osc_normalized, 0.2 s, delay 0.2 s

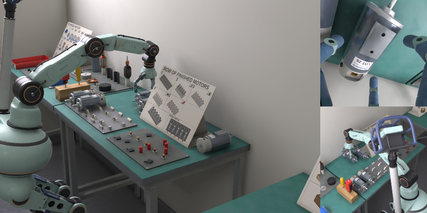R 639 38 872, 0 13 -99, -3 99 13, 109, tips 0 -62 147, 54 31 146, -54 31 147. Base. Camera -626 -2040 1722, 51 78 -36, 84 -54 0

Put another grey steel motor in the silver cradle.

[0.001, 0.009, -0.059, 0.000, 0.000, 0.000, -0.52, 0.000, 0.000, 0.000, 0.000, 0.000, 0.000, 0.000, 0.000, 0.000, 0.000, 0.000, 0.000]
